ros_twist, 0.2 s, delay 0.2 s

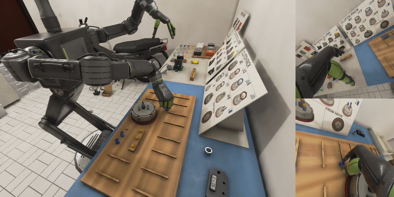R 565 -33 43, 1 0 -100, 72 -70 1, 3, tips 15 33 124, 16 58 126, 6 44 70, -10 40 62, -21 39 56. L 496 293 317, 0 0 -100, -100 0 0, 96, tips 15 12 123, 21 -106 124, 4 -106 125, -13 -107 122, -28 -104 102. Base. Camera 624 -566 505, -23 77 -60, 97 24 -7

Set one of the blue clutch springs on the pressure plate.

right_twist: {linear: {x: -0.065, y: -0.048, z: 0.160}, angular: {x: -0.01, y: -0.01, z: -0.29}}
right_gripper: {position: 0.000}
right_thumb: {thumb_x: 0.000, thumb_y: 0.000, thumb_z: 0.000}
right_index: {index_x: 0.000, index_y: 0.000, index_z: 0.000}
right_middle: {middle_x: 0.000, middle_y: 0.001, middle_z: -0.014}
right_ring: {ring_x: 0.001, ring_y: 0.004, ring_z: -0.013}
right_little: {little_x: 0.000, little_y: 0.000, little_z: -0.006}
left_twist: {linear: {x: 0.000, y: 0.000, z: 0.000}, angular: {x: 0.00, y: 0.00, z: 0.00}}
left_gripper: {position: 0.096}
left_thumb: {thumb_x: 0.000, thumb_y: 0.000, thumb_z: 0.000}
left_index: {index_x: 0.000, index_y: 0.000, index_z: 0.000}
left_middle: {middle_x: 0.000, middle_y: 0.000, middle_z: 0.000}
left_ring: {ring_x: 0.000, ring_y: 0.000, ring_z: 0.000}
left_little: {little_x: 0.000, little_y: 0.000, little_z: 0.000}
cmd_vel: {linear: {x: 0.000, y: 0.000}, angular: {z: 0.00}}
